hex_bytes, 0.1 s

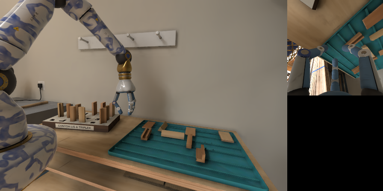R -73 176 658, 8 99 -7, 100 -9 -5, 44, tips 0 -30 147, 26 15 146, -26 15 147. Base. Camera 314, 0 15 99, 100 -3 0

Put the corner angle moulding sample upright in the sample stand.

76F93385A8327ED914B1B800800800800800800800800800800800800
